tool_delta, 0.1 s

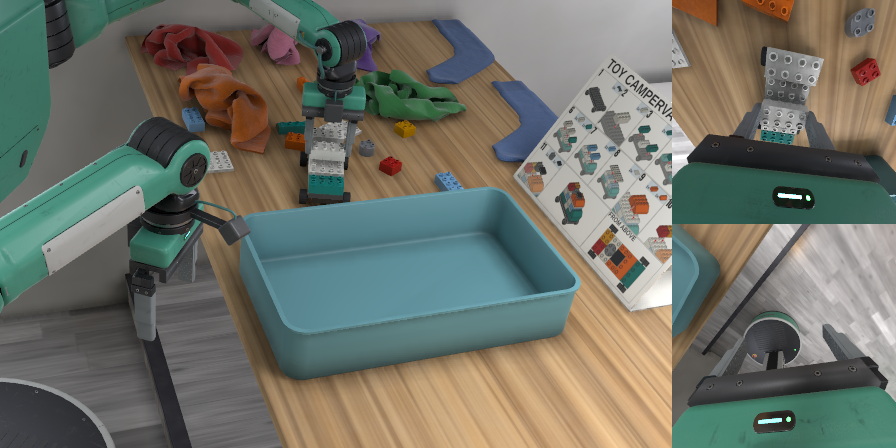R -128 799 948, 0 100 0, -28 0 -96, 110. L 81 942 1589, 0 100 -1, 100 0 2, 62. Base. Camera 1025, 6 57 82, 99 -10 0

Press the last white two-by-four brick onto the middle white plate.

R500500500 L501500504500500500490 B500500500
